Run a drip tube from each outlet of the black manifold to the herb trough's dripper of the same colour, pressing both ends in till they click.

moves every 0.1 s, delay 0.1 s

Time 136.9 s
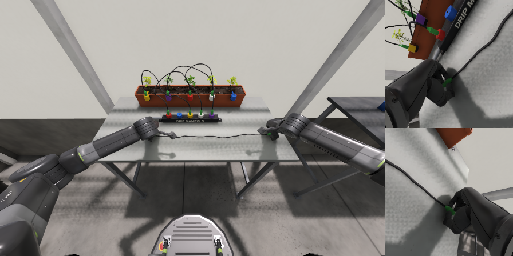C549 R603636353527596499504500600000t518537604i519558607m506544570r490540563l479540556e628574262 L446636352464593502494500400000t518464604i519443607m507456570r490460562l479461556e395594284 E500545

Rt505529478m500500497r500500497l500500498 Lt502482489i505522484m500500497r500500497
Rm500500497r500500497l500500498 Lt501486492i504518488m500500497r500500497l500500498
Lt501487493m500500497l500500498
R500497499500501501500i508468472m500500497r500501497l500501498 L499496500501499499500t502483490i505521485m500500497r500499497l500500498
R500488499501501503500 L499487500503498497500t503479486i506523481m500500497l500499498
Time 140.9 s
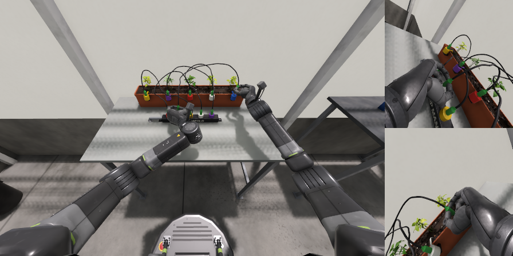C549 R559598405436517575576500565002t518534606i518556608m506546562r490544555l478542550e594606280 L482613382515527595599500484001t517465605i520443608m507455563r490457556l478458551e439614286 E500545

hold
hold
hold
hold
R499497499
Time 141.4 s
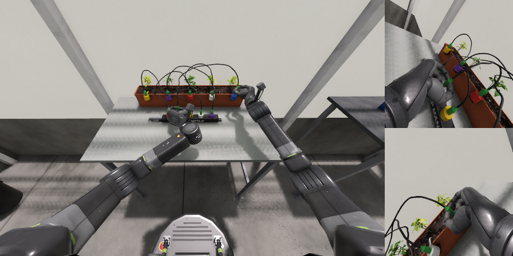C549 R559598405437517575577500564002t518534606i519556608m506546563r489544555l478542550e594607280 L482613382515527595599500484001t518466605i519443607m507455563r490457556l478458551e439614286 E500545

hold
R498497499
hold
hold
hold
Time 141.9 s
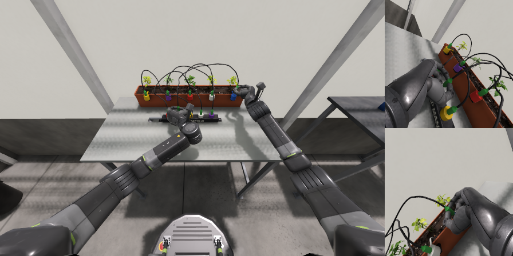C549 R559598405437517575577500564002t518534606i519556608m506546563r489544555l478542550e594607280 L482613382515527595599500484001t518466605i519443607m507455563r490457556l478458551e439614287 E500545

hold
L499499500
R499502501501500501500 L499502502502500499500
R498505503502500501500 L499505504503500499500
R497508503502500501500 L499509503
R497508501502500501500 L500508502502500499500
R498508500 L500508500
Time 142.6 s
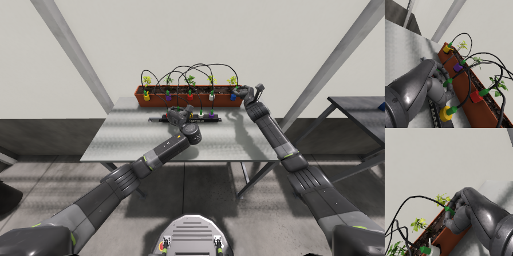C549 R558600406436514576576500564002t518534606i519556608m506546563r489544555l478542550e591609280 L482615383515525596599500484001t518466605i519443607m507455563r490457556l478458551e440615286 E500545

R499507499 L500506499
R499506499 L499506499e500499501
R499507499 L499506499
R498508499 L499507500t501489495
R498510499t501517491i504482486e498502499 L500508500
